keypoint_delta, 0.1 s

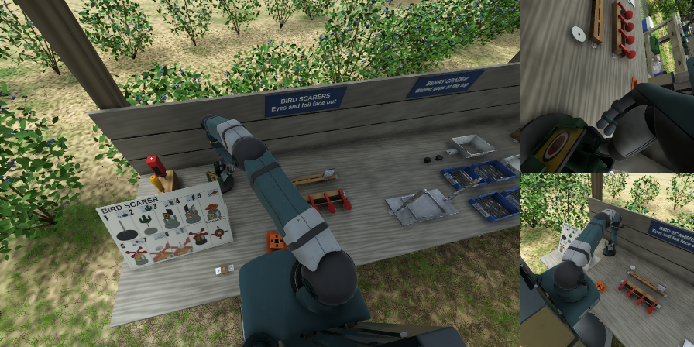R -168 721 565, -31 94 -16, 85 19 -49, 15, tips 15 27 124, 21 57 125, 5 57 125. Base. Camera 852, 0 80 60, 100 0 0

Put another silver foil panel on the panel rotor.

R507476498504500499496498503t500500500i500500500m500500500
